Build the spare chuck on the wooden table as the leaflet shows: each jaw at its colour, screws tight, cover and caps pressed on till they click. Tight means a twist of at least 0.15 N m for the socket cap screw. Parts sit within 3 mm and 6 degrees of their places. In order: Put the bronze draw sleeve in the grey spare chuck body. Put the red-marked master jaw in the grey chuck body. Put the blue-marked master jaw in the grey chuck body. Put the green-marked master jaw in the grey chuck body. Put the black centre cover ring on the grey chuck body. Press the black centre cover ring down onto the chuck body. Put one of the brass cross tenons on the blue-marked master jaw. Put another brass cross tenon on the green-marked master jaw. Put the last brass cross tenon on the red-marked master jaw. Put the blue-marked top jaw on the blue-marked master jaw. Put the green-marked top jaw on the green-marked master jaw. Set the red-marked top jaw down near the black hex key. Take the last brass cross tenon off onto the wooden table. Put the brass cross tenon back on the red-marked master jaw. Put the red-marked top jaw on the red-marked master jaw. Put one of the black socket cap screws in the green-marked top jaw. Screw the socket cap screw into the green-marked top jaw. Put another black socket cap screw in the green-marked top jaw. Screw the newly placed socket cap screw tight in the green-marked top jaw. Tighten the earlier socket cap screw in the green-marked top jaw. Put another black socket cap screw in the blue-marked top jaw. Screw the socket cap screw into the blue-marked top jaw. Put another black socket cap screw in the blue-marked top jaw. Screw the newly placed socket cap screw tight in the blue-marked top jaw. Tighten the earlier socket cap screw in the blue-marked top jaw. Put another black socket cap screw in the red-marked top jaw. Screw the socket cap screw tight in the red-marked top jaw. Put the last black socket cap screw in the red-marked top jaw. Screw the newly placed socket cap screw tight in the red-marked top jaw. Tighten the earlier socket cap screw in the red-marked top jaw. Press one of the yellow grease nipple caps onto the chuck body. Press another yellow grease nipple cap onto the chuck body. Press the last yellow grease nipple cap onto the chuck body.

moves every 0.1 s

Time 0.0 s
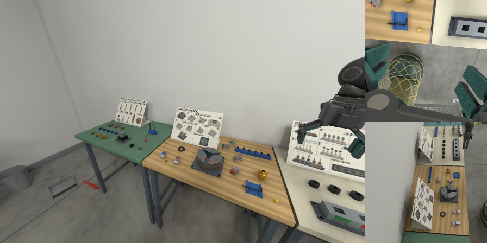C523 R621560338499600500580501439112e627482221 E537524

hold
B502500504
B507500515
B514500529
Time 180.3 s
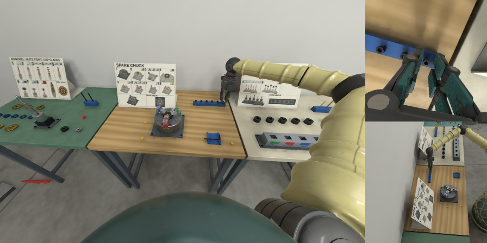C545 R576628437500600500600500494020e645554341 E485545

R499508499
R500504499
hold
hold
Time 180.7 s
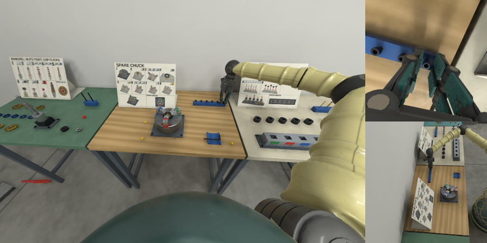C545 R576630436500600500600500494020e645555341 E485545

R499499500500500500480
hold
hold
hold
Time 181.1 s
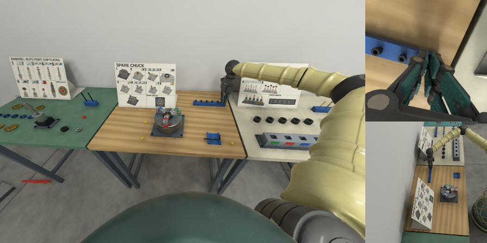C545 R576630436500600500600500494006e645555341 E485545

hold
hold
R499495500
R499490500
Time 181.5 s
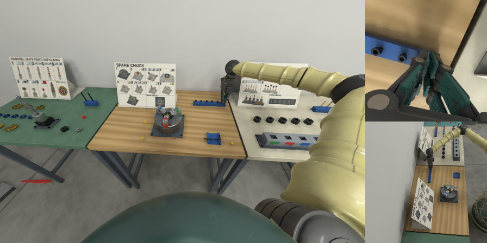C545 R576630436500600500600500494003e645555341 E485545

R499483499e501499499
R498478498
R492476495500499500500
R482476491500497500500
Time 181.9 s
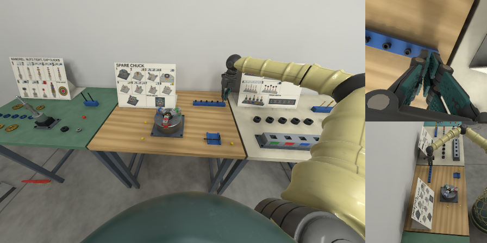C545 R574621436500600500600500494003e646553340 E485545

R470479484500496499500
R461483479500495499500e492490505
R457486477500495500500e489491508
R456488476499495501500e488492509
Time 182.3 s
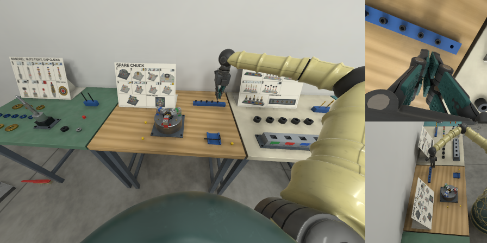C545 R559613428501600501600499501003e642548342 E485545

R454488476499494501500e486492511
R454487476499494500500e485490511
R454488475499494500500e482488512
R455488475500494500500e482487511
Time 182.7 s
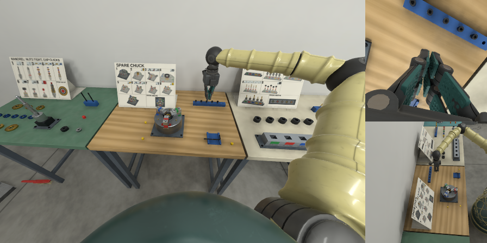C545 R539608417501600500600499510003e636544347 E485545

R455487476500494501500e480487512
R454487476500495501500e478487513
R454488476499495500500e476486513
R454489476499494500500e474488514
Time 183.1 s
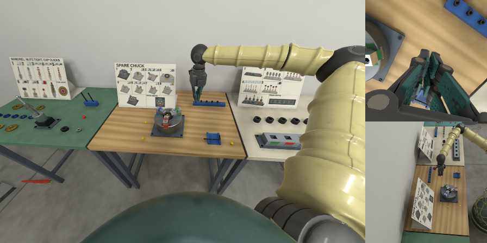C545 R522604408501600500599499517003e625538353 E485545

R454490475500494501500e473488513
R456493476500495501500e472488513
R462497479500495500500e474491512
R469502483499496500500e478496511
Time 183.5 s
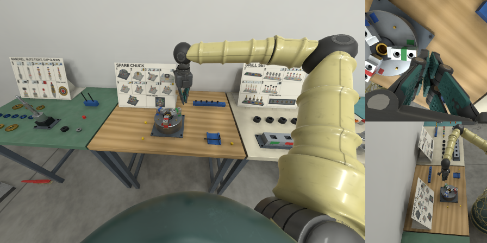C545 R501600397501600501596499526003e614532358 E485545

R481505490499498501500
R492505496500499501500
hold
hold
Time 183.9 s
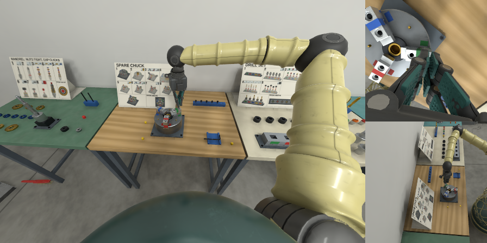C545 R496602394500600500596500528003e610532360 E485545

R499500500
hold
hold
R500502500
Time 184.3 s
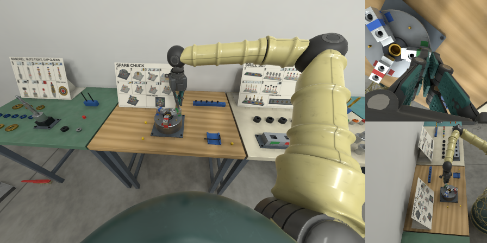C545 R496602394500600500596500528003e610532360 E485545

R500504499
R500505499499500501500
R500505499
R501505500
